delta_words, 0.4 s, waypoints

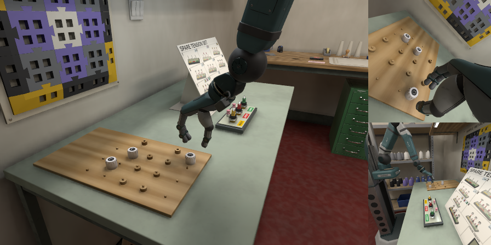R 30 298 537, 2 100 3, -81 0 59, 38, tips 15 20 124, 24 73 125, 7 73 125. Base. Camera 375, 0 42 91, 100 0 0

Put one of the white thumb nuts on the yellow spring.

R left 13 down 51 near 5 ccw 1 open 1t500500500i500500500m500500500 B500500500
